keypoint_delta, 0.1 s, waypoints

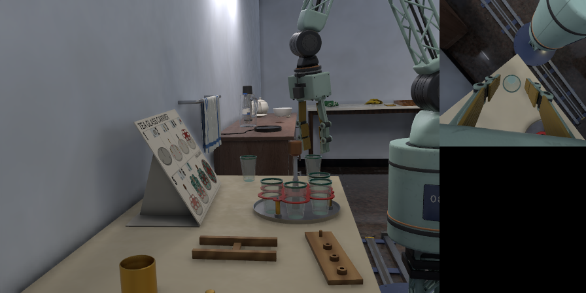R 316 232 1413, 11 99 7, 53 0 -84, 75. Camera 358, -1 16 99, 100 4 0

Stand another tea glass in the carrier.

R500508500500500500500500500
